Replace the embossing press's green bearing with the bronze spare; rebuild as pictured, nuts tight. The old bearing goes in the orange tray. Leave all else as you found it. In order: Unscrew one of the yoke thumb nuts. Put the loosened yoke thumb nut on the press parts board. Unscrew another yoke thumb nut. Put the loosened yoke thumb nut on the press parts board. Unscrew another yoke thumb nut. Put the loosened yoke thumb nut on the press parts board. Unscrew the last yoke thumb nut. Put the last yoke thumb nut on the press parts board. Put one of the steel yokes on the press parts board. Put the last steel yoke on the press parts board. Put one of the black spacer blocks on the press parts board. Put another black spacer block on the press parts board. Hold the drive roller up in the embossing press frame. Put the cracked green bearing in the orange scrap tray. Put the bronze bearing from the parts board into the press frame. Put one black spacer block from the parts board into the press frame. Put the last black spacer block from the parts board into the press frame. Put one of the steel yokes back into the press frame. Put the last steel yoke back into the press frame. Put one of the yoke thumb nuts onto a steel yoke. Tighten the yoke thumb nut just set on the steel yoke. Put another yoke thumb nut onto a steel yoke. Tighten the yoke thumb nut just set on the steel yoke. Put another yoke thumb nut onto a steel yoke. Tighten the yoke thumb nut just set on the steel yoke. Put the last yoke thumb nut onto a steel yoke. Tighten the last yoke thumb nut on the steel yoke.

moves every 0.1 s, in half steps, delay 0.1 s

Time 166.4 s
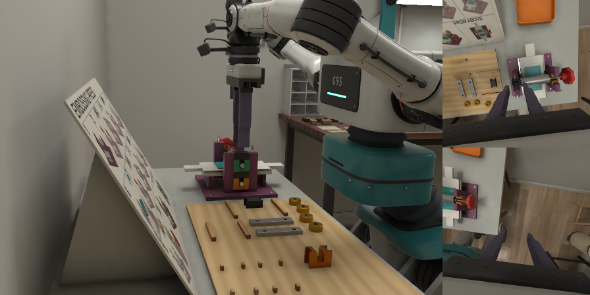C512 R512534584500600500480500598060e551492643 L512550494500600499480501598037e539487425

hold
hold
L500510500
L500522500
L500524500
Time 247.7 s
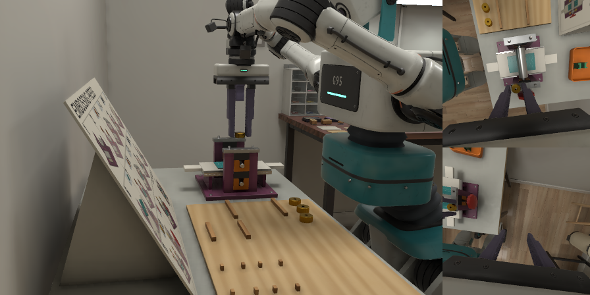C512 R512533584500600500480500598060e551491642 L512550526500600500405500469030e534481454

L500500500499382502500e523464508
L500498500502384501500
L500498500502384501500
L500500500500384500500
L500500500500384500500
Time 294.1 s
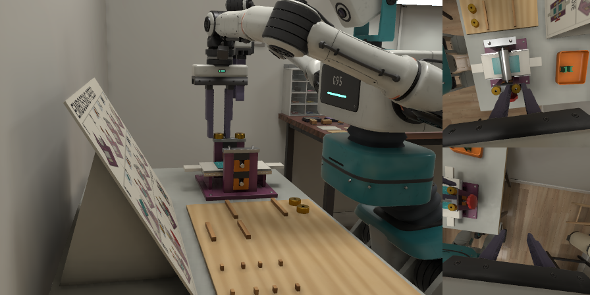C512 R512533584500600500480500598060e551491642 L499550523500600499406500466030e531487456

L500500500500386500500
L500498500500388500500
L500500500500388500500
L500500500500386500500
L500500500500394500469
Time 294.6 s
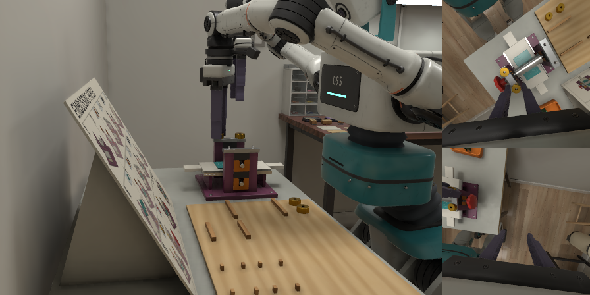C512 R512533584500600500480500598060e551491642 L499550523500600500487500401030e534481457

L500500500500436500500
L500500500500478500500
hold
L500500500500508500500
L500500500500552500500
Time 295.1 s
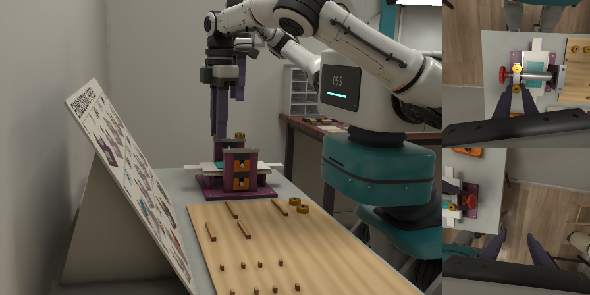C512 R512533584500600500480500598060e551491642 L499550523500600500537500407024e536478458

L500500500500596500500
L500500500500614500500e491518495
L500500500500616500500
L500500500500616500500
L500500500500616500500
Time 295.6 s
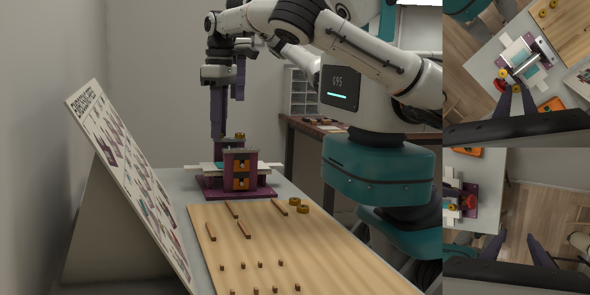C512 R512533584500600500480500598060e551492642 L499550523500600500457500410024e534483456

L500500500500616500500
L500500500500618500500
L500500500500618500500
L500500500500616500500
L500500500500616500500
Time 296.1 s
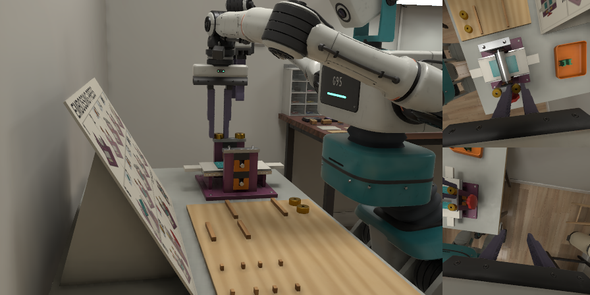C512 R512533584500600500480500598060e551492642 L499550523500600500400500500024e531489455

L500500500500618500500
L500500500500618500500e496510501
L500500500500616500500
L500500500500616500500
L498500499500614500500
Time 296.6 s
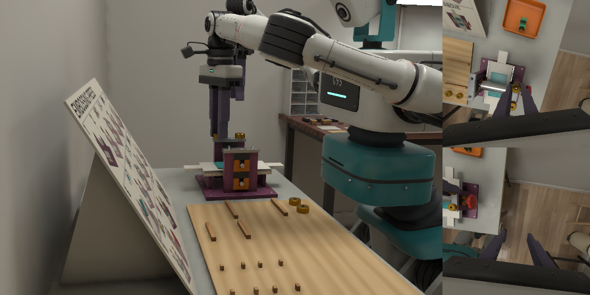C512 R512533584500600500480500598060e551491642 L499551523500600500457500590024e529494455

L498500499500596500500
L497500501500576500500
L499500502500568500500
L499500502500568500500
L499500502500570500500
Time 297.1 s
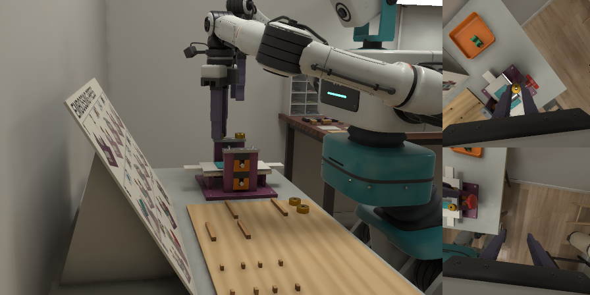C512 R512533584500600500480500598060e551491642 L499551523500600500540500592024e528497455

L500500500500564500500
L500500500500538500500
L500500500500514500500
hold
hold
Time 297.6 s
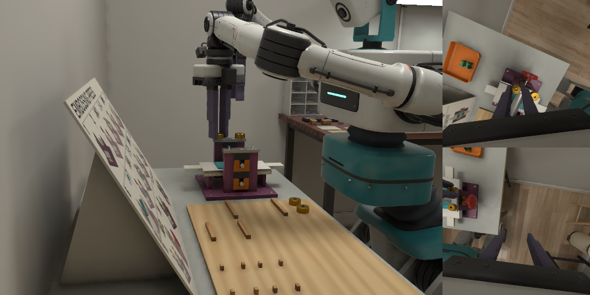C512 R512533584500600500480500598060e551491642 L499551523500600500574500567023e528498455

L501500498500504500515
hold
hold
L500500500
hold
hold
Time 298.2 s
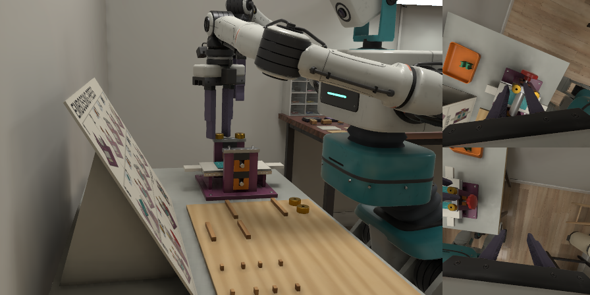C512 R512533584500600500480500598060e551491642 L499551523500600500575500566038e528498455

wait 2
L502480501
L504462495500494500500
L516466478500472500500
L531478458500448500500e513472449
L544490439500430500500e524458424
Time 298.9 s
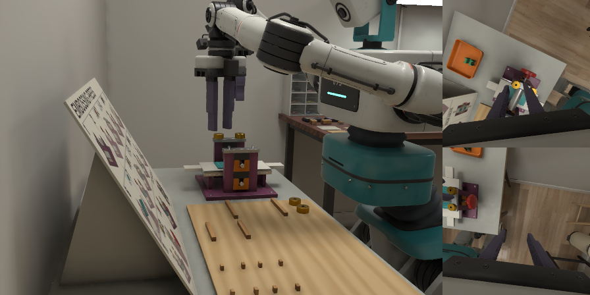C512 R512533584500600500480500598060e551491642 L501545521500600500569500573038e529495453

L553498429500416500500e529464413
L557500424501410498500e532476412
L558500422501408498500
L557500424501408498500
L557502424499408497500
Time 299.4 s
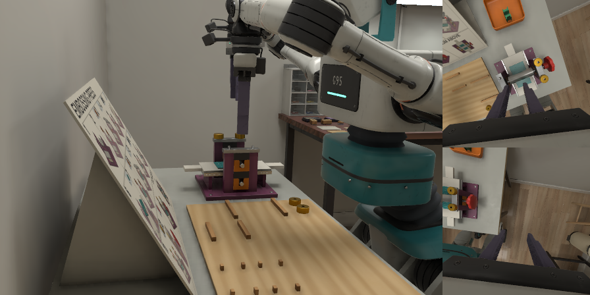C512 R512533584500600500480500598060e551491642 L515544502499600500497500600038e537487430

L557504424499408497500e557482426
L557508426501408498500e562484428
L553522431501410498500e558494433
L546538438501410498500e550510441
L542554445499408497500e541522448
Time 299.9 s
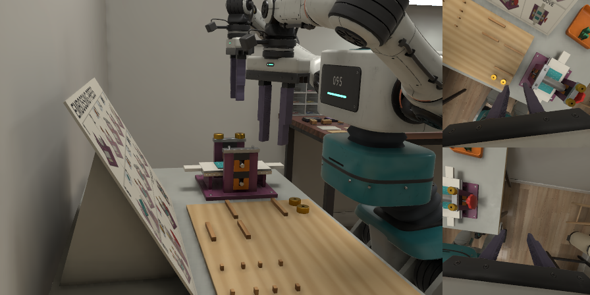C512 R512533584500600500480500598060e551491642 L530546481499600500421499561038e552483409

L539564448499410497500e542524451
L536564451501414498500e544522456
L534560455500420500500
L529546465500438500500
L518530479500458500500
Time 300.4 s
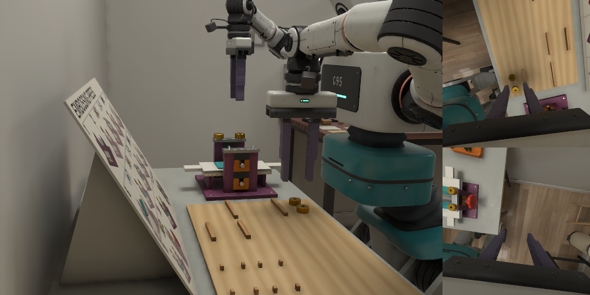C512 R512533584500600500480500598060e551491642 L540563467500600500402500483038e564490396

L508514490500478500500
L501504496
hold
hold
L500514500
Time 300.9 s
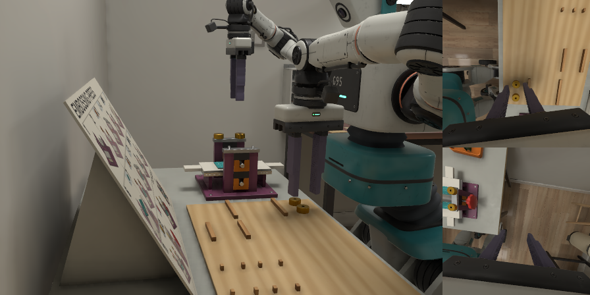C512 R512533584500600500480500598060e551491642 L543567464499600500407500463038e567492393

L500528500
L500532500
L500528500
L500524500
L500518500500500500500
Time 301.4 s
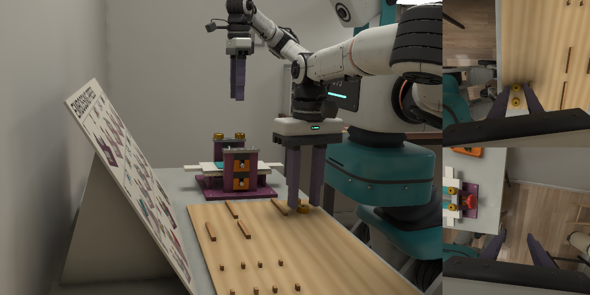C512 R512533584500600500480500598060e551491642 L543574464500600500407500463038e566495393

L500510500
L500504500
hold
L500500500500500500462
hold
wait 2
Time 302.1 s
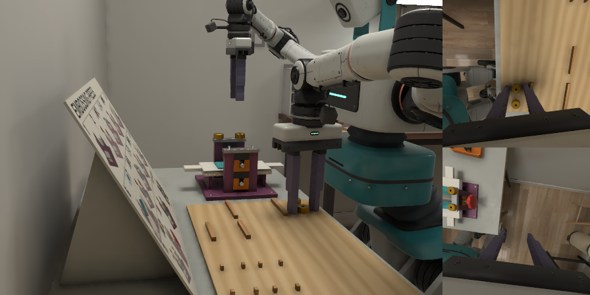C512 R512533584500600500480500598060e551491642 L543576464500600500407500463038e565496393

hold
hold
hold
hold
L500480500e506484502
L500460500500498500500
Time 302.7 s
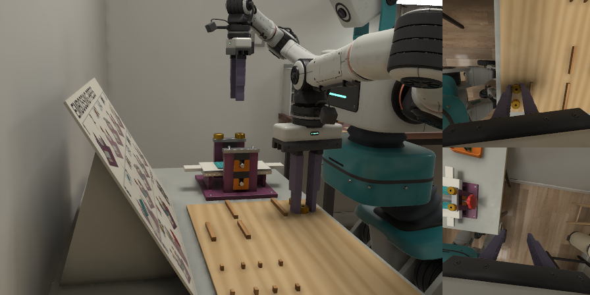C512 R512533584500600500480500598060e551491642 L543576464500600500407500463024e565496393

L497450503500492500500
L491450508500480500500
L477452518498450499500
L466454526498424499500e478456535
L460456531500414500500e482454536
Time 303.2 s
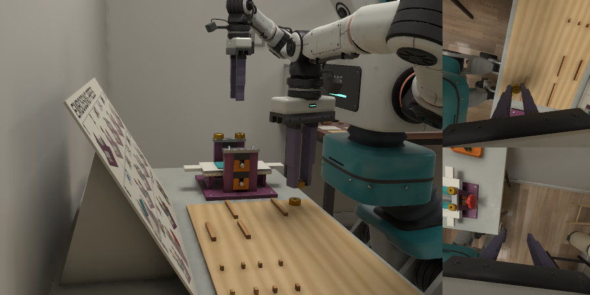C512 R512533584500600500480500598060e551491642 L539562467500600499421500439024e565489395

L460456531502410501500e485456537
L461456529502410501500e487456538
L461458529500410500500e488456540
L460460531500410500500
L457462532499410502500
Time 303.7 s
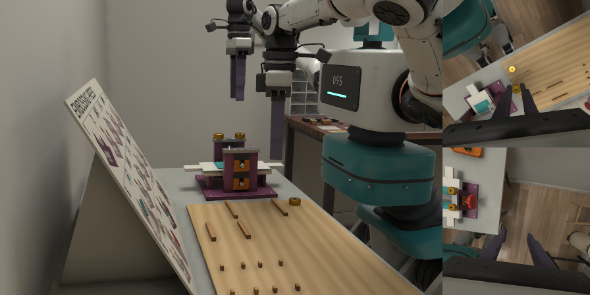C512 R512533584500600500480500598060e551491642 L528550475501600500495500400024e561476407

L455472533499410502500
L452482535500410500500
L449490538500410500500e484468560
L449496540499410502500
L449500540499410502500
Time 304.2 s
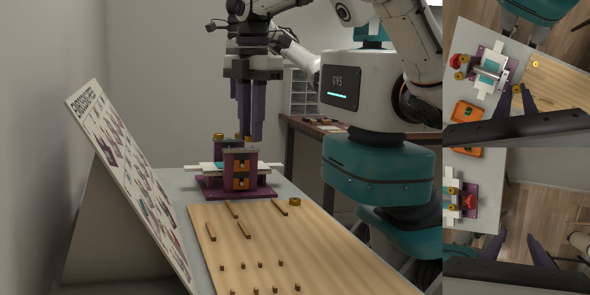C512 R512533584500600500480500598060e551491642 L515544485501600500573499432024e556467422

L451504538501416503500
L463512528501438503500
L478518514499464502500
L492514506500484500500
hold
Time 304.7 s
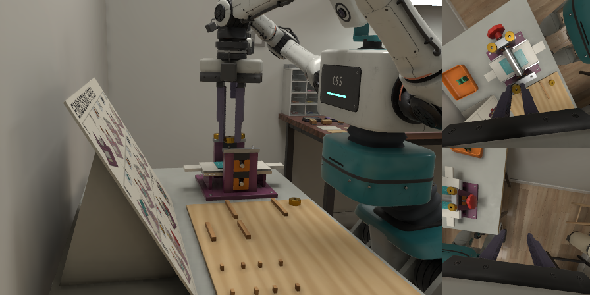C512 R512533584500600500480500598060e551491642 L506547493500600499599500484024e552464435

hold
hold
hold
L500504500
L500510500
L500514500
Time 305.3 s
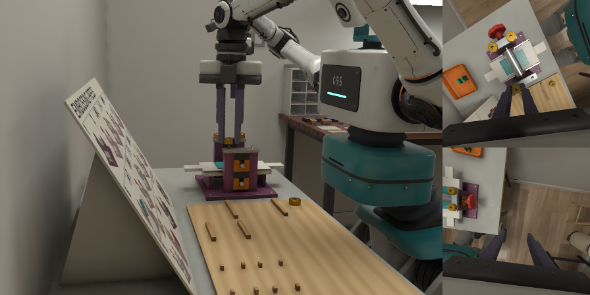C512 R512533584500600500480500598060e551491642 L506548493500600500599500484024e551464435

L500512500
L500506500
hold
hold
L500502500500550500500
L500502500500600500500
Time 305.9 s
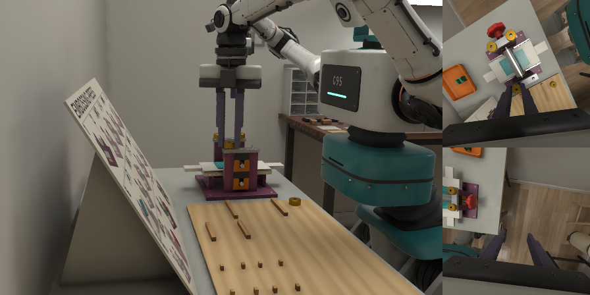C512 R512533584500600500480500598060e551491642 L506550493500600500599500484024e551465435

L500502500500616500500
L500502500500618500500e483530482
L500502500500618500500
L500502500500618500500
L499502502501616498500
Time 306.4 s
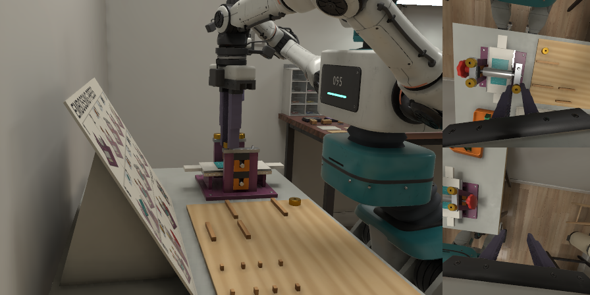C512 R512533584500600500480500598060e551492642 L506550493500600500535500406024e546473430

L499502502501616498500e484528490
L499502502500618500500
L499502502500618500500
L499502502500618500500
L499502502500618500500
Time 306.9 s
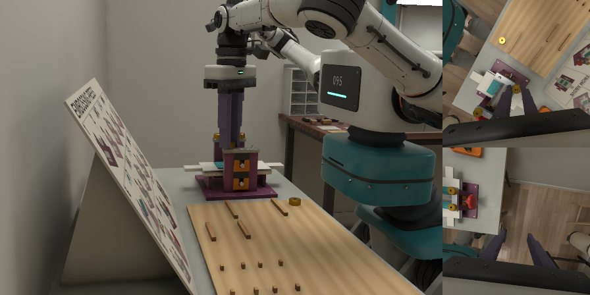C512 R512533584500600500480500598060e551491642 L506550492500600500431500427024e541481427

L499502502500618500500e489526496
L499502502501618498500
L499502502501618498500
L501502503500616500500e492520499
L501502503500616500500
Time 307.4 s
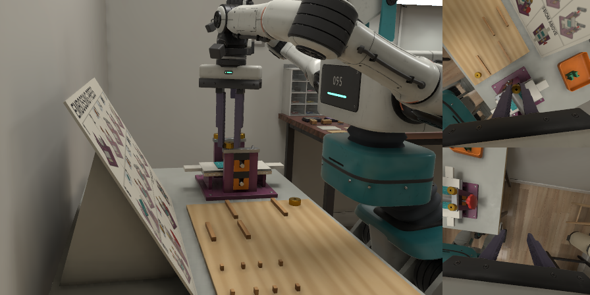C512 R512533584500600500480500598060e551491642 L505550492500600500405500531024e538489425

L501502503501618498500
L501502503501618498500
L501502503500618500500e494516500
L501502503500618500500
L501502503500618500500
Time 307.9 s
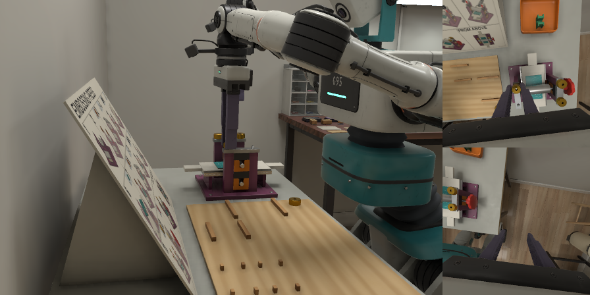C512 R512533584500600500480500598060e551491642 L505550493500600500487500599024e536494425

L502502501500618500500
L502502501500608500510
L502502501498568499507
hold
hold
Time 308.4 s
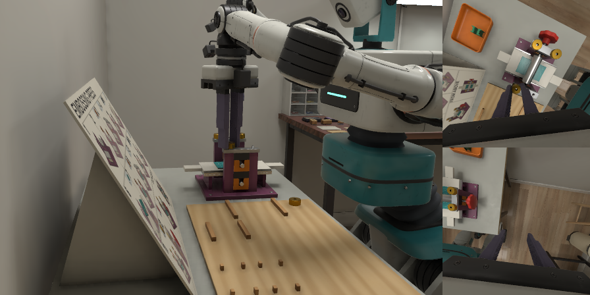C512 R512533584500600500480500598060e551491642 L505550493500600500574500567024e534499426

L502502501500500500500
hold
hold
hold
L498500499500450500500e504486499
L498500499500400500500
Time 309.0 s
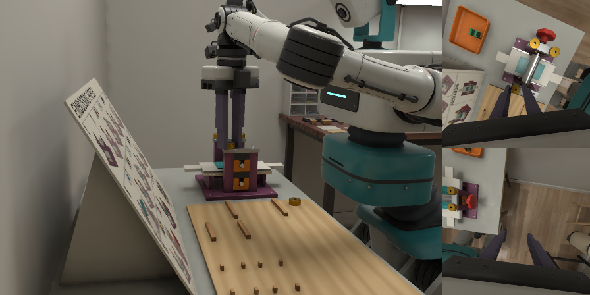C512 R512533584500600500480500598060e551491642 L506550493500600500575500566031e534500426

L500498500500384500500
L500498500500382500500
L500500500500382500500
L500500500500382500500e509476499
L500500500500382500500
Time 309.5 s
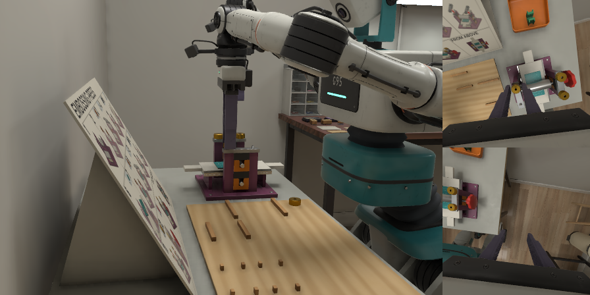C512 R512533584500600500480500598060e551491642 L505550493500600500480500598031e536495425

L500500500502384501500
L500500500502384501500
L500500500500382500500e510474501
L500500500500382500500
L502500501500384500500
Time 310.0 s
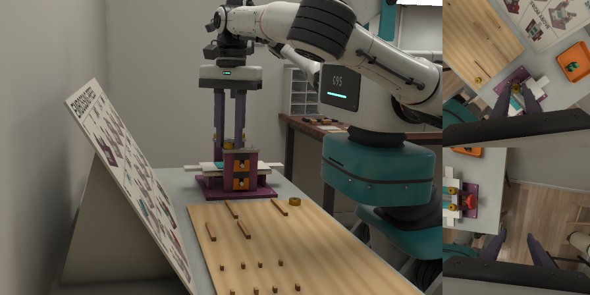C512 R512533584500600500480500598060e551491642 L505550493500600500403500524031e538488425

L500500500500384500500
L500500500500384500500e515470507
L500500500500382500500
L500498500500382500500
L500500500500384500500
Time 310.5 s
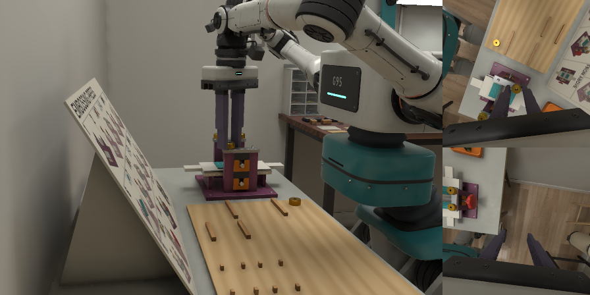C512 R512533584500600500480500598060e551492642 L506550493500600500437500423031e542481427

L500500500500384500500
L500500500499384502500e516464514
L500500500499382502500
L500500500500382500500
L500500500500384500500
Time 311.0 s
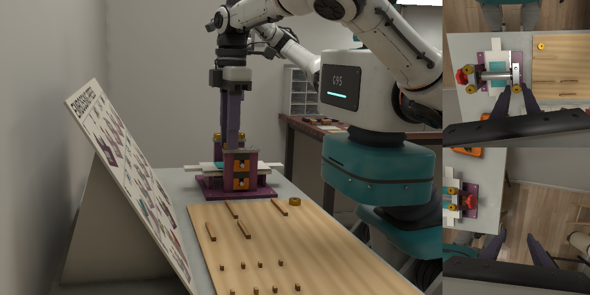C512 R512533584500600500480500598060e551491642 L506550493500600500543500410031e546473430

L500498500500384500500e521466524
L500496500500392500469
L498496499500432500500
L500500500
hold
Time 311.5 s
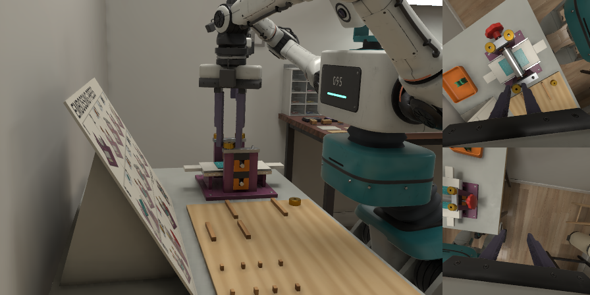C512 R512533584500600500480500598060e551492642 L505550493500600500599500483031e550465435

hold
L500500500500500500500
L500502500500508500500
L500502500500550500500
L500502500500594500500
L500502500500614500500
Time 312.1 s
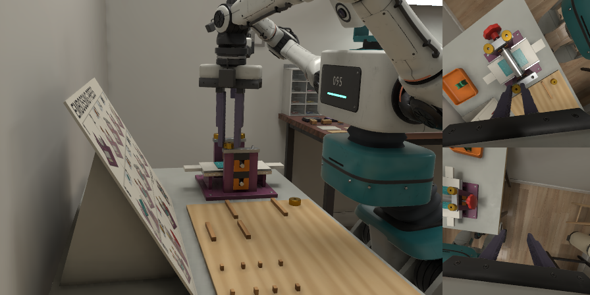C512 R512533584500600500480500598060e551492642 L506550493500600500595500469023e550466434

L500502500500618500500
L500502500500620500500e482530483
L500502500501618498500
L500502500501618498500
L499502502500618500500
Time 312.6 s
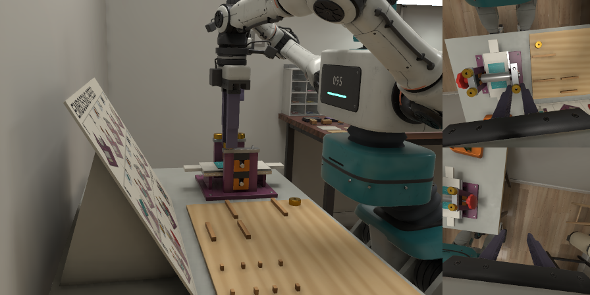C512 R512533584500600500480500598060e551491642 L506550493500600500514500401023e545475429

L499502502500618500500e486528491
L499502502500618500500
L499502502500618500500
L499502502500618500500
L499502502500616500500e491524495
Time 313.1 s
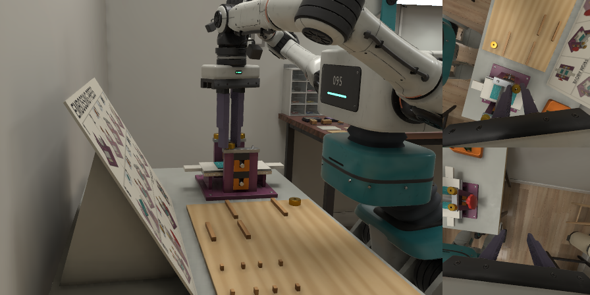C512 R512533584500600500480500598060e551491642 L506550492500600500417500445023e540483426

L499502502501616498500
L499502502501618498500
L499502502500618500500e491522497
L501502503500618500500
L501502503501618498500
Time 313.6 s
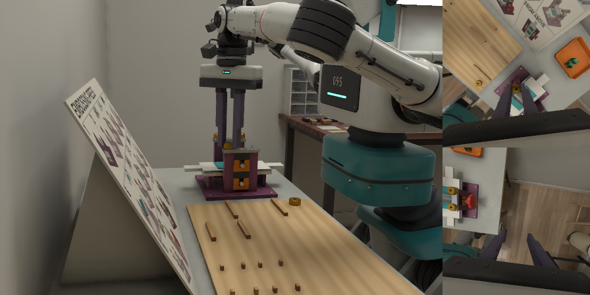C512 R512533584500600500480500598060e551491642 L505550492500600500414500551023e538490425

L501502503501618498500
L501502503500618500500e493518502
L502502501500618500500
L502502501500618500500
L502502501500618500500
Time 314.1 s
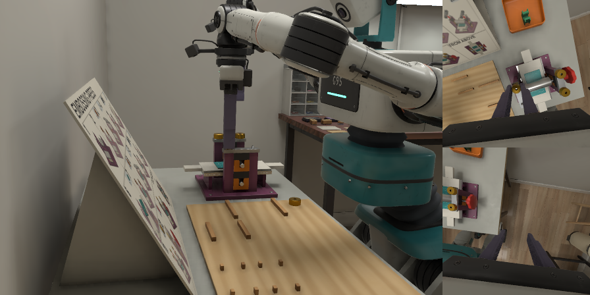C512 R512533584500600500480500598060e551491642 L505550493500600500510500600023e536496425

L502502501500608500510
L502502501500566500507
L500502500500524500500
hold
L500500500
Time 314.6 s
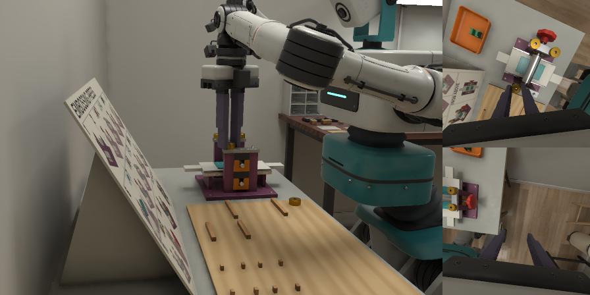C512 R512533584500600500480500598060e551491642 L505550493500600500575500566033e534500425

hold
hold
hold
hold
L500500500500450500500e504484499
L500500500500400500500
